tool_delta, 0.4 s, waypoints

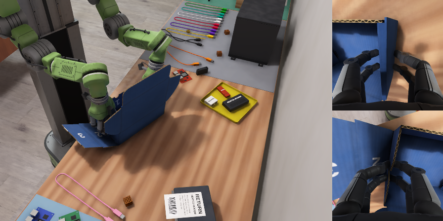R -203 846 718, 1 100 0, 57 -1 82, 0, tips 19 2 141, 18 14 144, -18 6 142, -18 -6 142. L -44 857 885, -15 96 -25, 68 28 67, 30, tips 19 19 144, 18 -26 146, -18 -26 146, -18 19 143. Base. Camera 891, 2 72 69, 100 -3 0

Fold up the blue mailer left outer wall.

R501499509500500500500t500519487i500464478m500472482r500528481 L500498506499501500486t500497500i500509498m500509498r500493499 B500500500
